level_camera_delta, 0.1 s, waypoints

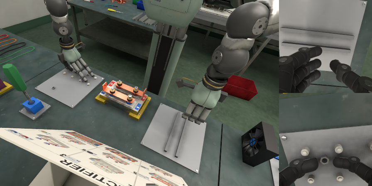R -284 508 603, 0 100 0, 89 0 -45, 21, tips 0 -20 129, 23 103 129, 0 19 130, -23 97 134. L 239 398 304, -1 100 1, 40 0 92, 13, tips 0 16 145, 23 -15 146, 0 -15 147, -23 -15 147. Base. Camera 517, 9 72 69, 99 -12 0

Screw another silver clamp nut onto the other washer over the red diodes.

R500502500500500500499t500500500i500500500m500500500r500505495 L500500500500501500501t500501500i500500500m500500500r500500500 B500500500
